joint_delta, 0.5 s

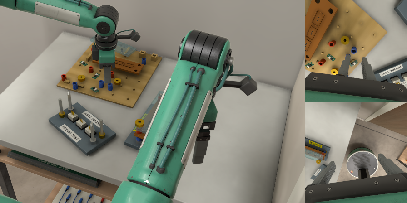R joints 49 5 -50 89 43 -115 58, 579 11 300, 0 0 -100, 0 -100 0, 110. L joints -2 54 -17 95 52 -78 11, 435 498 74, -1 -1 -100, -5 -100 1, 29. Torso joints 856. Base. Camera 384 -530 917, 14 72 -68, 99 -15 5

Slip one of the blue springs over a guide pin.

L516486494470489506501500 B500500500
